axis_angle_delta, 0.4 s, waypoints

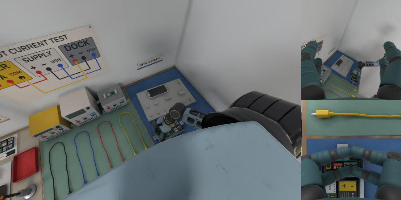R 246 -142 31, 0 49 -87, 100 0 1, 0, tips 19 -6 109, 19 6 109, -19 6 107, -19 -6 106. L 425 313 652, 25 -96 -7, -88 -26 40, 112, tips 19 66 131, 19 -66 131, -19 -66 131, -19 66 131. Base. Head -28 60. Camera 108 -30 720, 44 -24 -87, -48 -88 0

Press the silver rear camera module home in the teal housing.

right position: -0.1 0.0 -0.5; rotation: 0.92 0.38 -0.03 0.5; thumb: 0.0 0.2 -0.2; index: 0.0 -0.2 -0.2; middle: 0.0 -0.1 0.1; ring: 0.0 0.1 0.1
left position: 0.1 0.0 0.0; rotation: 0.97 0.18 -0.13 0.1
base: 0.0 0.0 0.0
